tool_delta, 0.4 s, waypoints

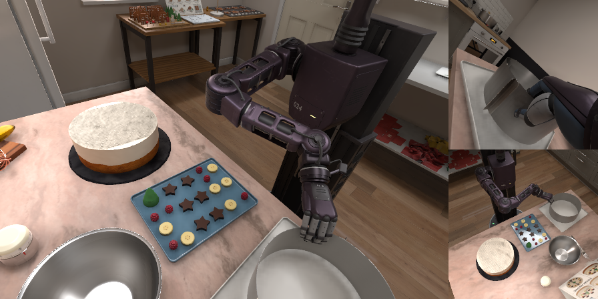R 248 453 255, -1 91 -41, -4 -41 -91, 0, tips 13 33 104, 18 43 104, 4 40 104, -11 40 102, -23 47 91. Base. Camera 527, 7 66 75, 99 -11 0

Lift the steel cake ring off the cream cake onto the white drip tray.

R499499502499500500500t499534479i498483491m500491494r502494497l500500500 B500500500
